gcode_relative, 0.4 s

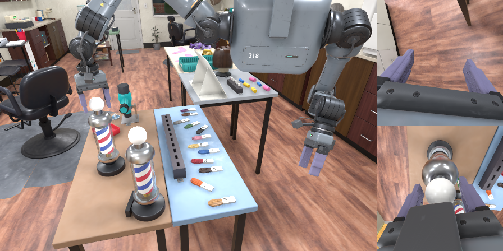R 326 -615 287, 0 0 -100, -69 73 0, 70. L 326 137 118, 42 -20 -88, -90 -5 -42, 94. Camera 1006 -120 641, -85 -19 -50, -21 98 -2

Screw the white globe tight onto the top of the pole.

T1 G91 G1 X-0.2 Y0.2 Z-0.1 A0.3 B0.3 C48.3 S70.5
